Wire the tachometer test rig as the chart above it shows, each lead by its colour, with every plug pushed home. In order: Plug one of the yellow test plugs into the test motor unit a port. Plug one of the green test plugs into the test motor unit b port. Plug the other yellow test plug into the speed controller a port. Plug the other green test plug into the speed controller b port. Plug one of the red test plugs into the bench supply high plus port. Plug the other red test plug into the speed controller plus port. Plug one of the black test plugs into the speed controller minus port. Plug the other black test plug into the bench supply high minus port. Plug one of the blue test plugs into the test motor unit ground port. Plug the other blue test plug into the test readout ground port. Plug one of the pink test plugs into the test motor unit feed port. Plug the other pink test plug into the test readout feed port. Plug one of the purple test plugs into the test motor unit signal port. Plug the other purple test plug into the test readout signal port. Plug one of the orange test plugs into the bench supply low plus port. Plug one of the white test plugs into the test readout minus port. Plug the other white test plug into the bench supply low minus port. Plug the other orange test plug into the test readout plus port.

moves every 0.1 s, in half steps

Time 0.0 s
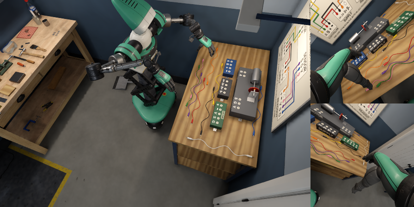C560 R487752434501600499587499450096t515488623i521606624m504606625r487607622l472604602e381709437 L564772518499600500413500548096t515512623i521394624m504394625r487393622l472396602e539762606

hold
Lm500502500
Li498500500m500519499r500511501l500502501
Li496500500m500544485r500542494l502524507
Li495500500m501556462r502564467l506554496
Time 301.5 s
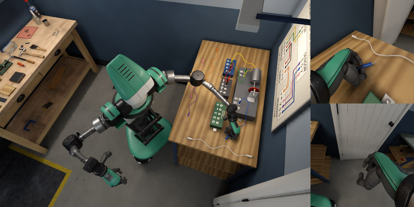C560 R419778296525594524562503422010t518529607i517565608m506544574r490540566l478539559e332775346 L594835368462588471436498577000t518465606i519444607m506457571r490460563l479460557e544783466

L500456500t500497499i500503499m500500497l500500498e502476504
L500448500m500500497r500500497l500500498
L500448500r500499498l500499498
L500458500t500496499m500499498
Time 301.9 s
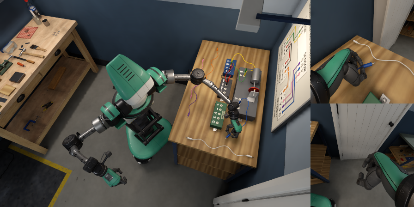C560 R419777296525594524562503422010t518529607i517565608m506544574r490540566l478539559e332775346 L594825368462588471436498576000t518465606i519444608m506457567r490460560l479460554e544779467

L500474500
Lm500499499r500499499l500499499
hold
hold
hold
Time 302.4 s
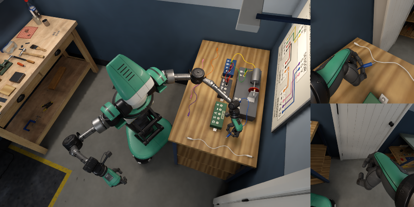C560 R419778296525594524562503422010t518529607i517565608m506544574r490540566l478539559e332775346 L594822368462588471436498577000t518464607i519444608m506456566r490458558l478459553e544778467

L495498506505502494500t500495498i501505498m500500499r500499499
L490494510509504487500t500495497m500500498r500499498l500500499
L485490514514508481500
L481488516518510476500t501495497i501506497l500500499
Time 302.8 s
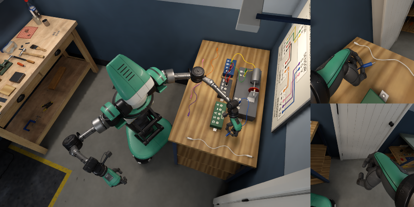C560 R419777296525594524562503422010t518529607i517565608m506544574r490540566l478539559e332775346 L592821370469592478438498578000t517464606i519444608m506456564r490458557l478459552e544776469

L479488519520510473500t501494497m500499499
L479486519521510471500r499499499
L479486519521512471500t500493497i501507496
L477488518520512470500t501492496i502508495e497474518
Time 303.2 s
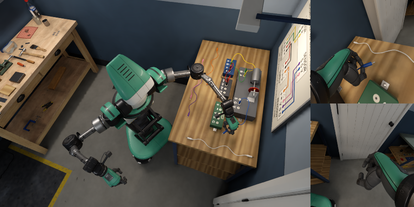C560 R419777296525594524562503422010t518529607i517565608m506544574r490540566l478539559e332775346 L589819375488599494444498583000t518464606i519444608m506455563r490457556l478459552e544772474

L476488520518512469500t501491495i502509494l501500499e496480522
L476486520517512470500t501490495i502510494e497486518
L477488521517512470500t501489494i501510494
L479488519517510470500
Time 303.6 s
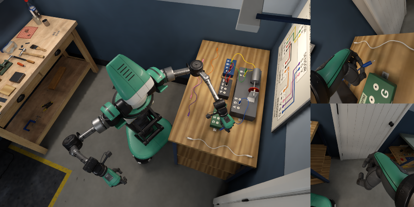C560 R419777296525594524562503422010t518529607i517565608m506544574r490540566l478539559e332774346 L585816379511599507450500587000t517463606i520447607m506455563r489457556l478459551e543768478

L479490519518510469500i501509495
L477488518516510467500
L476488520515512469500
L477488521515512469500
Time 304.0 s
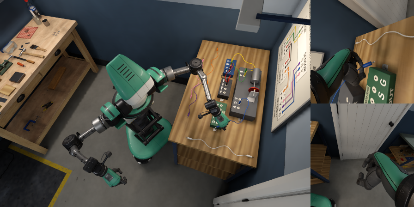C560 R419778296525594524562503422010t518529607i517565608m506544574r490540566l478539559e332774346 L581814383531594516456500590000t516462605i519447607m506455563r489457556l478459551e542767482

L477490521514510468500
L477490518514510468500
L479490519512510467500
L479488519512512467500
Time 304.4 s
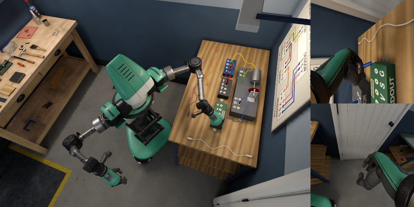C560 R419778296525594524562503422010t518529607i517565608m506544574r490540566l478539559e332774346 L578811387554582521463500593000t516462605i519447607m506455563r489457556l478459551e542768485

L477488521512512467500e495498516
L477490521512510467500e496500512
L477490518509510467500e496502512
L479490519509510467500
